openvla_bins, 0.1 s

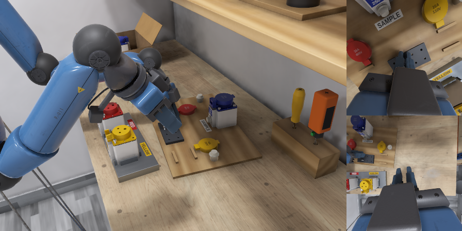R -5 15 644, 52 54 66, 50 43 -75, 15. L 7 22 1034, 35 85 39, -38 52 -77, 8. Base. Camera 614, -7 -84 -54

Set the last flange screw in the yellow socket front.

128 128 128 128 128 128 41 127 126 127 128 128 128 14 128 128 128
